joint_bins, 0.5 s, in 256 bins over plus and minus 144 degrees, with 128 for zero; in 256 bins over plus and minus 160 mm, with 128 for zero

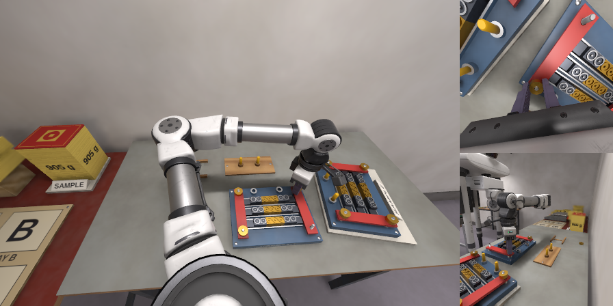R joints -17 95 86 121 84 90 34, 540 -287 56, 0 -1 -100, -67 74 0, 25. Torso joints 608. Base. Camera 250 -12 552, 70 -11 -71, -15 -99 0

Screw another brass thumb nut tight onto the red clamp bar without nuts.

128 126 127 128 129 130 184 36 128 128 128 128
